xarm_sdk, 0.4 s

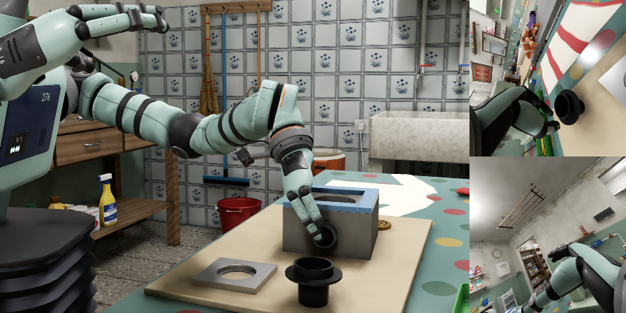R 423 -400 353, 47 88 -3, 81 -42 42, 81, tips 13 -10 103, 18 89 104, 3 90 105. L 620 -162 104, 40 0 -92, 0 100 0, 5, tips 13 -27 104, 13 -52 105, 5 -37 63. Camera 580 -894 326, -10 98 -16, 100 10 -1
right.set_servo_cartesian([423.0, -399.6, 352.7, 94.4, -65.2, 147.8])
right.set_gripper_position(850)
right.move_thumb(12.6, -10.3, 103.3)
right.move_index(17.8, 89.0, 104.3)
right.move_middle(3.4, 89.6, 105.3)
left.set_servo_cartesian([620.4, -162.1, 103.7, 179.7, 23.6, 179.9])
left.set_gripper_position(49)
left.move_thumb(12.7, -27.1, 104.2)
left.move_index(13.2, -51.9, 105.0)
left.move_middle(5.3, -36.7, 62.8)

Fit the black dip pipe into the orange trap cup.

right.set_servo_cartesian([422.9, -399.0, 352.9, 94.6, -65.2, 147.7])
left.set_servo_cartesian([615.8, -188.9, 98.0, 180.0, 23.8, 180.0])
left.move_thumb(12.7, -26.9, 104.2)
left.move_index(13.0, -51.7, 105.2)
left.move_middle(5.3, -36.7, 63.2)
